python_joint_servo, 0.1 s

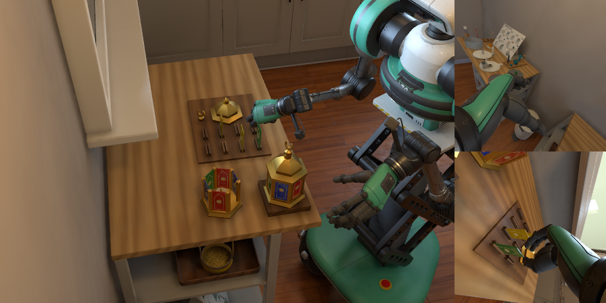R joints -8 12 -8 128 -37 -93 11, 364 -343 126, -22 -57 -79, 93 -36 0, 19, tips 15 30 124, 24 64 126, 6 64 126, -10 41 66, -22 39 59. L joints 24 12 4 133 12 -88 70, 534 217 392, 59 -56 -58, -70 -71 -3, 96, tips 15 12 123, 21 -106 124, 4 -106 125, -13 -107 122, -28 -104 102. Torso joints 276. Base. Camera 1137 772 1298, -36 -62 -70, -86 50 -1
right.servo_j([-0.140, 0.216, -0.135, 2.230, -0.654, -1.624, 0.191])
right.gripper.move(0.019)
right.move_thumb(0.015, 0.030, 0.124)
right.move_index(0.024, 0.064, 0.126)
right.move_middle(0.006, 0.064, 0.126)
right.move_ring(-0.010, 0.041, 0.066)
right.move_little(-0.022, 0.039, 0.059)
left.servo_j([0.422, 0.208, 0.065, 2.313, 0.216, -1.530, 1.225])
left.gripper.move(0.096)
left.move_thumb(0.015, 0.012, 0.123)
left.move_index(0.021, -0.106, 0.124)
left.move_middle(0.004, -0.106, 0.125)
left.move_ring(-0.013, -0.107, 0.122)
left.move_little(-0.028, -0.104, 0.102)
torso.move(0.276)
base.move(0.000, 0.000, 0.000)

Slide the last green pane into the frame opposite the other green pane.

right.servo_j([-0.154, 0.216, -0.122, 2.219, -0.638, -1.599, 0.205])
right.move_ring(-0.010, 0.041, 0.065)
right.move_little(-0.021, 0.040, 0.058)
